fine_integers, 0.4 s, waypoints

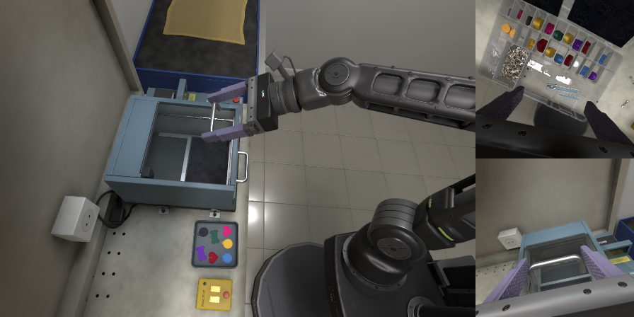R 445 -483 263, 84 -19 -52, -22 -98 0, 94. L 549 198 137, 0 0 -100, 0 -100 0, 110. Camera 482 -151 715, -15 -44 -89, -98 17 8
44522,-48287,26306,26295,-2978,14867,9359,54857,19813,13693,-31408,1,35,11000

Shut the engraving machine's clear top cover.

42860,-47854,21687,26049,-2958,15244,8937,54850,19835,13682,-31410,-2,9,11000
